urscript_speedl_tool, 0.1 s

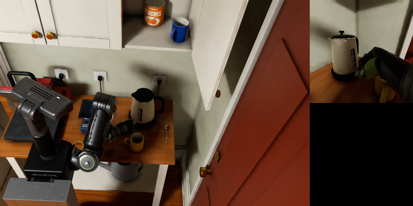R -54 1310 994, 9 67 74, 95 -28 14, 26, tips 14 27 113, 24 68 113, 7 72 114, -12 46 64, -26 44 58. Camera 1444, 6 75 66, 100 -8 0

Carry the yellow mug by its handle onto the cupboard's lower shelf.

speedl(in_tool([-0.021, -0.066, -0.084, -0.30, 0.62, 0.24]), a=5)
rq_move(174)
set_thumb([0.000, 0.000, 0.000])
set_index([-0.001, -0.010, -0.001])
set_middle([0.000, 0.000, 0.000])
set_ring([0.000, 0.000, 0.000])
set_little([0.000, 0.000, 0.000])
